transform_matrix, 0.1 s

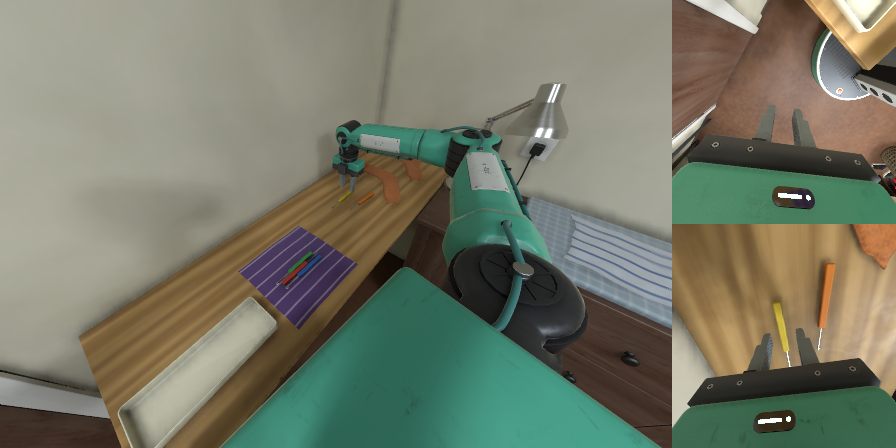R 610 -590 874, 0 0 -100, -98 -17 1, 35. L 352 376 962, -1 0 -100, -81 -58 0, 26. Base. Head -43 45. Camera 113 -57 1393, 51 -49 -71, -69 -73 0
right matrix: 0.174 -0.985 -0.005 0.610 -0.985 -0.174 -0.005 -0.590 0.004 0.005 -1.000 0.874; gripper: 0.035
left matrix: 0.583 -0.813 -0.007 0.352 -0.813 -0.583 0.002 0.376 -0.005 0.004 -1.000 0.962; gripper: 0.026
base: 0.000 0.000 0.000
head: -0.758 0.784

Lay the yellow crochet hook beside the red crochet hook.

right matrix: 0.174 -0.985 0.000 0.611 -0.985 -0.174 -0.010 -0.591 0.010 0.002 -1.000 0.866
left matrix: 0.583 -0.813 -0.007 0.351 -0.813 -0.583 0.001 0.376 -0.005 0.005 -1.000 0.962
base: 0.000 0.000 0.001
head: -0.756 0.784
